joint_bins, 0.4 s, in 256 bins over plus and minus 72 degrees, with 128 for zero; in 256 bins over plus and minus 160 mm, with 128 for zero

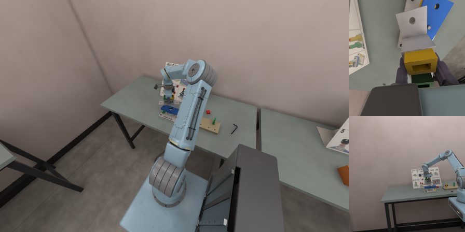R joints -87 -50 -126 90 -65 75 102, 325 -493 137, -1 1 -100, -48 88 1, 43. Torso joints 556. Camera -24 113 684, 31 -61 -73, -89 -45 0

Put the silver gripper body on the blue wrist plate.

132 133 124 137 134 120 171 120 128
